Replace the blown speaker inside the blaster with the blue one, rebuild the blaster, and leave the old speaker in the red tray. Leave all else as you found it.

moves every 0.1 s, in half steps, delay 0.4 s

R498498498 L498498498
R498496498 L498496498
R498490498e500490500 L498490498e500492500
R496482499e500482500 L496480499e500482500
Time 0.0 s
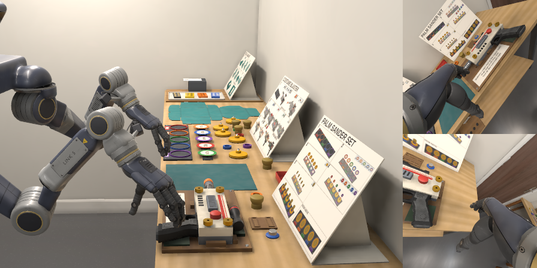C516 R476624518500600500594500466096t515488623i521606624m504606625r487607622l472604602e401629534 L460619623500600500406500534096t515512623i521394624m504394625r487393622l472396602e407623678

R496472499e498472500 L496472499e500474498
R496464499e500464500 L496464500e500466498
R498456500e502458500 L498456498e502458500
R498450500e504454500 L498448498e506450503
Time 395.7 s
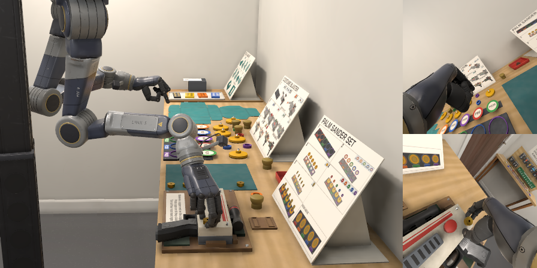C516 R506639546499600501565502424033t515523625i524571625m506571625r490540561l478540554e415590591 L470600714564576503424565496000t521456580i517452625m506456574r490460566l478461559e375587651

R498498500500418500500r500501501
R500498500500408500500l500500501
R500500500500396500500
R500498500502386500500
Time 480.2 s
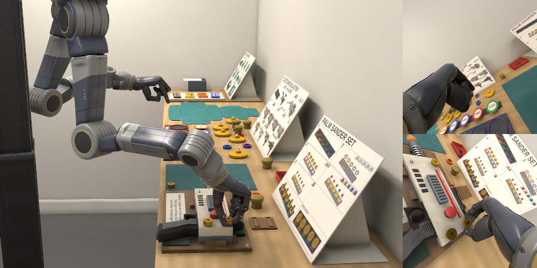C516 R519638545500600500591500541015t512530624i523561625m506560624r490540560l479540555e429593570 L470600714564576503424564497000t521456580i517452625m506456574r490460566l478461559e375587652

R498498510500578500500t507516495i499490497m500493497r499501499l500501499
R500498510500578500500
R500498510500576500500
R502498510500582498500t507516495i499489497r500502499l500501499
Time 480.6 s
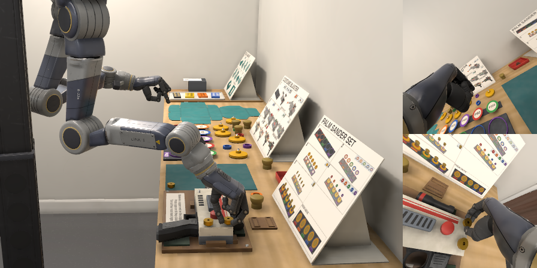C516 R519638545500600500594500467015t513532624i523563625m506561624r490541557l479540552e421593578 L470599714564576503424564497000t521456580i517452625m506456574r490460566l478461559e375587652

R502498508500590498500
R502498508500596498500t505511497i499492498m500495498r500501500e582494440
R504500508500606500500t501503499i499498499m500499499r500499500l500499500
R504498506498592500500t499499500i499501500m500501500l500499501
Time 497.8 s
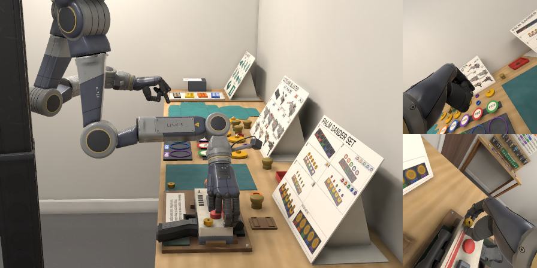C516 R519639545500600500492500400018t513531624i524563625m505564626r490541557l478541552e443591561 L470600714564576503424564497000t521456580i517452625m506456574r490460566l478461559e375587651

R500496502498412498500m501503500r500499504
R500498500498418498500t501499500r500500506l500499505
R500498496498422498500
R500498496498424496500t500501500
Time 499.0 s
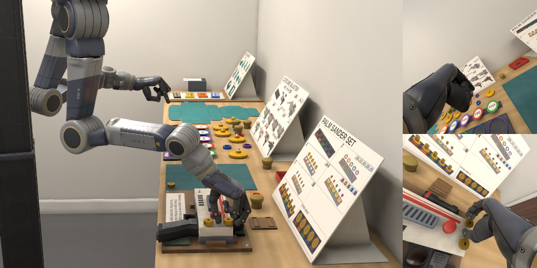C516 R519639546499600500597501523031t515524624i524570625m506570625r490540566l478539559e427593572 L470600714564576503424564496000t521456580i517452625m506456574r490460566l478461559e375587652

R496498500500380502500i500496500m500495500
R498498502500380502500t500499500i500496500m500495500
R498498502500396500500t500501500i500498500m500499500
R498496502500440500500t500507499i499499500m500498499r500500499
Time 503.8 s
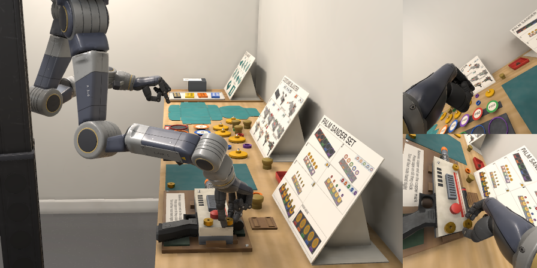C516 R519639546500600500525500597025t515526625i524566625m506566625r490540566l479539559e445586545 L470600714564576503424564497000t521456580i517452625m506456574r490460566l478461559e375587652

R492498502500614500500t502520494i499493498m500494497
R492498504500620500500t504519494i499493498m500495498r500500497l501501497
R494498506500620500500i499493498m500495499r500500497
R498498508500620500500t507518495i499492498l500500498
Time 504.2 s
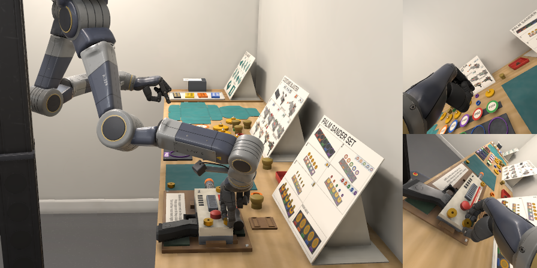C516 R520639545500600500506500600019t515529624i523563624m506563624r490540565l479539559e447584543 L471600714564577503423564497000t521456580i517452625m506456574r490460566l478461559e375587651

R498498508500616500500r500500497l500500498
R496498508500608500500l500500498
R496498508500596500500t508518494r500501497l500501498
R498498508500584498500
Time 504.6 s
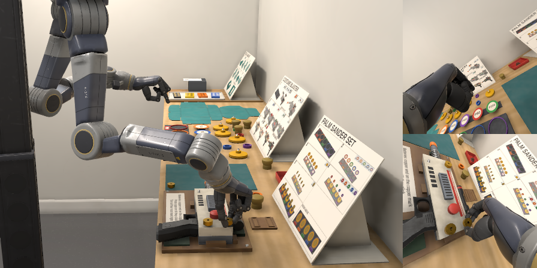C516 R519639545500600500581500558015t512531623i523562624m506561623r490540561l479540555e430593564 L470599713564576503424564497000t521456580i517452625m506456574r490460566l478461559e375587652

R498498508500578498500
R498498510500576500500t508518494m500494497r500501498l500501498
R500498510500578500500
R502500510500578500500
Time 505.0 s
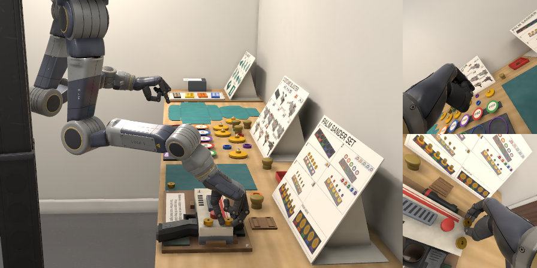C516 R519639545500600500598500478015t512532624i524563625m506561624r490540558l478540553e422593578 L470600714564576503424564497000t521456580i517452625m506456574r490460566l478461559e375587651

R502498508500582500500t507517495i498490497r500502499
R502498508500588498500e560498428
R504498506498594498500t505511497i499493498m500496498r500501500e584490420
R504500504500606500500t501502499i500498499m500499499r500499500
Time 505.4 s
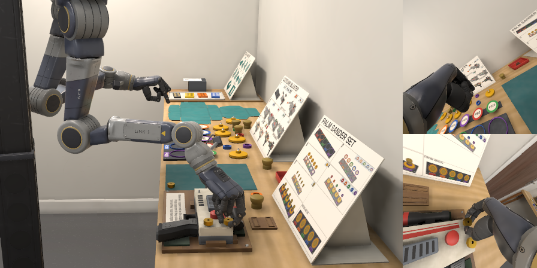C516 R518639545499600500570501428015t513532624i524563625m506561624r490541556l478541551e422593575 L470599714564576503424564497000t521456580i517452625m506456574r490460566l478461559e375587651

R504498504500586500500t500499500i500501500m500501500
R504498504498500500500t500497500i500502500m500502500r500499500
R502498502500424500500t501496500i500503500m500503500
R496498502500400500500t501494500i500505500m500504500r500499501l500500501
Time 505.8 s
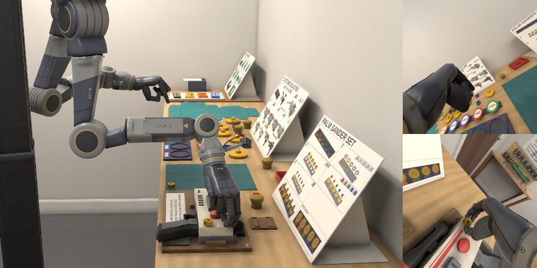C516 R518639545500600500516500401016t514532624i523564625m506561624r490543556l478541551e439591560 L470599714564576503424565496000t521456580i517452625m506456574r490460566l478461559e375587651

R496498502500402498500t501493500i500503500m500504500r500499502l501498503
R498498502500410498500t501494501i500502500m500505501r500499506l501498505
R500498500498418498500t501497501l500499503
R500498498498422498500t501500501m500501501l500500502
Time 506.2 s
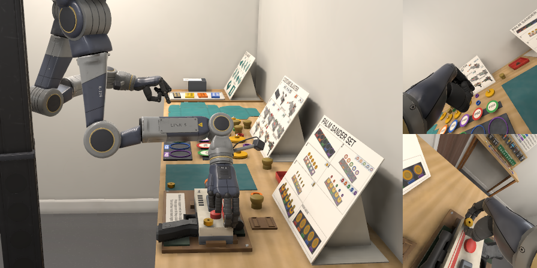C516 R519639546499600501536501407024t514528624i524568625m506567624r490541556l478541551e430593566 L470600714564576503424564496000t521456580i517452625m506456574r490460566l478461559e375587651

R500498498498424498500r500500502l500501503
R498498496498424496500r500500502
R498498496500424498500m500499500
R498500496500418500500r500500502l500500502
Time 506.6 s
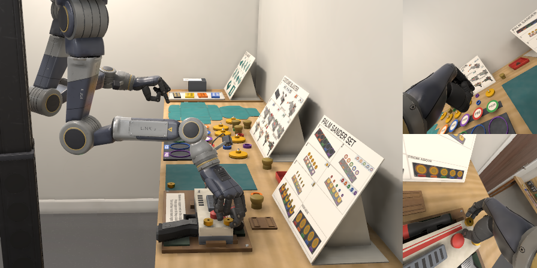C516 R519639546499600501585502447032t515523624i524569625m506571625r490540562l478540555e421593578 L470600714564576503424564496000t521456580i517452625m506456574r490460566l478461559e375587651

R498500498500404500500r500500502
R498500500500394498500e544498416
R498500500502386498500l501499501
R496500498500382500500t500506500i500496500m500495500r500500501
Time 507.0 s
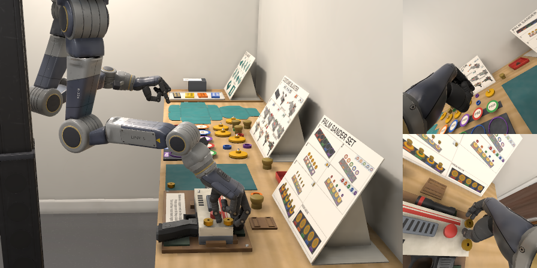C516 R519639546499600500600501495031t515524625i524569625m506570625r490540564l478540558e424593575 L470600714564576503424564496000t521456580i517452625m506456574r490460566l478461559e375587652

R498500498500380502500
R498500500500380502500t499500500i500496500m500495500
R498500500500380500500i500496500m500496500
R498498502500410500500t499504499i500501500m500499500
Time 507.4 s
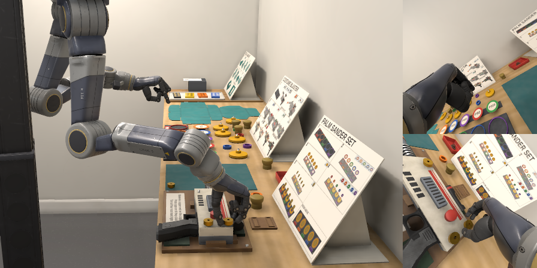C516 R519639546500600500573500569030t516525625i524569625m506570625r490540565l479540559e435591554 L470600714564576503424564496000t521456580i517452625m506456574r490460566l478461559e375587652

R496498502500500502500t500511498i500498500m500498499r500500499l500500499
R494498500500582502500t501518496i499496499m500495498r500500497l500500497
R492498500500614500500t502522493i499492498m500492497
R492498504500620500500r500500497
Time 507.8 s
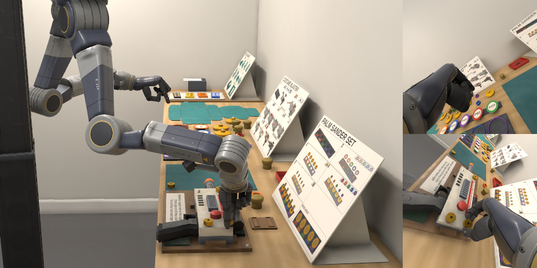C516 R519639545501600500494500600024t515525625i524564625m506564625r490540566l479539560e454580539 L470599714564576503424564497000t521456580i517452625m506456574r490460566l478461559e375587651

R494498506500620500500t505520494i499492498m499494498r500500497l501501497
R496498508502606500500
R498496508500562500500t507519494m499493497r500500497
R498498508500520500500t509514496i499495498m500496498r500500497l500500498
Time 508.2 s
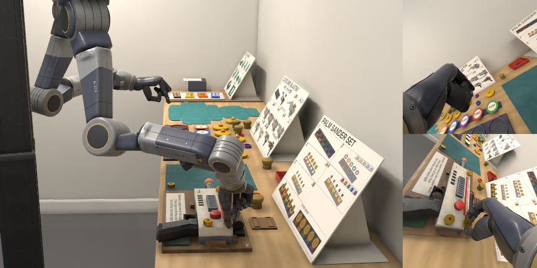C516 R519639545500600500557500582015t511531624i523563625m506561624r491540563l479539557e438590552 L470599713564576503424564497000t521456580i517452625m506456574r490460566l478461559e375587651

Rt509506499i500499500m501500500l500500498
Ri500498499m501500500r499501497l500500498
R496498508t508509498i499497499m500499499l500501498
Ri499496499m500497499
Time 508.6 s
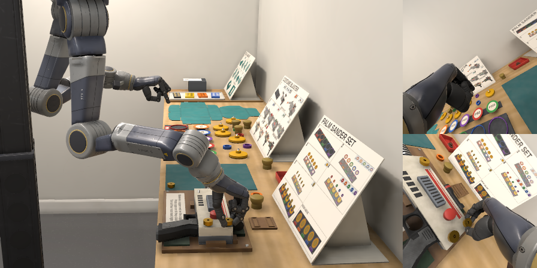C516 R519639545500600500589500545015t510532624i523562625m505560624r491540560l479540554e430593565 L470600714564576503424564496000t521456580i517452625m506456574r490460566l478461559e375587652

R496498510500512500500t506511497i499495498r500501499l500501499
R496498510500550500500t507514496i499493498m500495498r500502499
R496498510502570500500t507515496
R496496510502546500500
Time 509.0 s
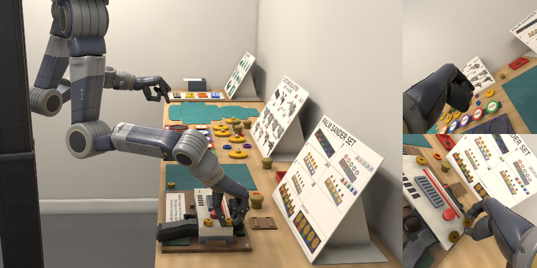C516 R519639545500600500589500545017t512531624i524563625m506561624r490541557l479541552e430593565 L470599713564576503424564497000t521456580i517452625m506456574r490460566l478461559e375587651

hold
hold
R498498510500536500500
R498496510500570500500t507512497i499494498m500497499
